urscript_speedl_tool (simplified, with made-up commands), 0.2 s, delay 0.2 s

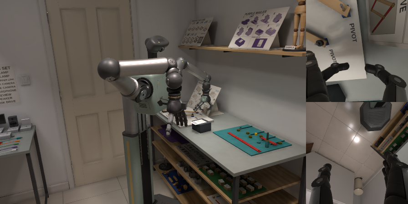R 85 450 1118, 0 100 0, 52 1 85, 126, tips 0 -75 145, 23 74 147, 0 74 147, -23 74 147. L 447 720 2179, -4 100 -1, 99 4 12, 34, tips 0 27 129, 23 -101 131, 0 -25 130, -23 -102 129. Base. Camera 800, -1 27 96, 100 5 0

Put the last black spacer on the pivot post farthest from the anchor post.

right: speedl(in_tool([0.000, 0.000, 0.000, 0.00, 0.00, 0.00]), a=5)
right: rq_move(0)
right: set_thumb([0.000, 0.000, 0.000])
right: set_index([0.000, 0.000, 0.000])
right: set_middle([0.000, 0.000, 0.000])
right: set_ring([0.000, 0.000, 0.000])
left: speedl(in_tool([0.000, 0.000, 0.000, 0.00, 0.00, 0.00]), a=5)
left: rq_move(186)
left: set_thumb([0.000, 0.000, 0.000])
left: set_index([0.000, 0.000, 0.000])
left: set_middle([0.000, 0.000, 0.000])
left: set_ring([0.000, 0.000, 0.000])
set_base([0.067, -0.035, -0.46])
